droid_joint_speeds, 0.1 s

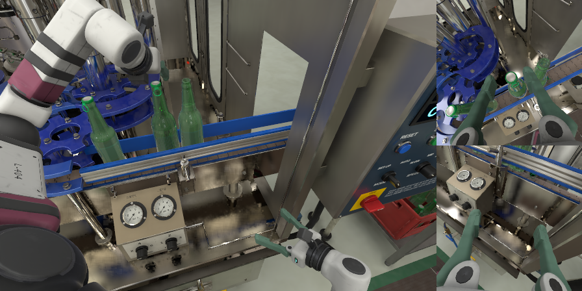R joints 18 -6 49 -101 58 -107, 474 58 984, 31 90 -29, 95 -33 0, 100. L joints 38 74 99 -134 92 40, 523 451 1326, 66 39 -64, 50 -87 -1, 52. Torso joints 933. Head 29 43. Camera 122 39 1591, 64 35 -68, 48 -88 0

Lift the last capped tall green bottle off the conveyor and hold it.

[-0.02, 0.00, 0.04, -0.01, 0.01, 0.01, 0.00, -0.16, -0.15, -0.08, -0.17, -0.20, -0.04, 0.48, 0.000, 0.00, 0.00]
